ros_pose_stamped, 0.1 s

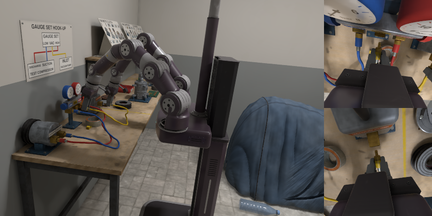R 518 -272 876, 23 0 -97, 0 -100 0, 17. L 569 -37 920, 30 -1 -95, -1 -100 0, 17. Base. Camera 27 1092 1347, 9 -94 -32, -99 -13 8
right_pose: {position: {x: 0.5176, y: -0.2723, z: 0.8762}, orientation: {x: -0.993, y: 0.001, z: -0.116, w: 0.002}}
right_gripper: {position: 0.0167}
left_pose: {position: {x: 0.5689, y: -0.0367, z: 0.9204}, orientation: {x: 0.988, y: -0.004, z: 0.154, w: 0.002}}
left_gripper: {position: 0.0167}
base: {forward: 0.0000, left: 0.0000, turn_left: 0.000}

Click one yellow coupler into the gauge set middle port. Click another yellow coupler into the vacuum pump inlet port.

right_pose: {position: {x: 0.5284, y: -0.2731, z: 0.8761}, orientation: {x: -0.993, y: 0.002, z: -0.117, w: 0.002}}
right_gripper: {position: 0.0000}
left_pose: {position: {x: 0.5799, y: -0.0343, z: 0.9210}, orientation: {x: 0.988, y: -0.004, z: 0.154, w: 0.002}}
left_gripper: {position: 0.0000}
base: {forward: -0.0001, left: 0.0000, turn_left: 0.000}
